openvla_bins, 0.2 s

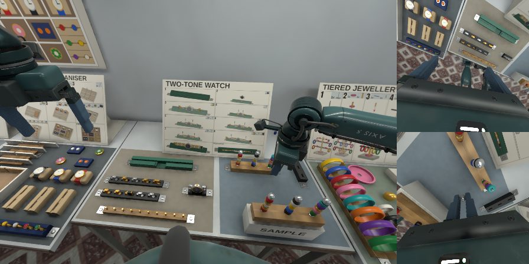R 241 116 484, 0 76 65, 45 -58 68, 13. L -300 -9 327, 0 76 65, 99 -7 9, 110. Base. Camera 493, 0 -77 -64

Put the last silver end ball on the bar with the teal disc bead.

130 119 128 128 89 95 1 128 128 128 128 128 128 255 128 128 128
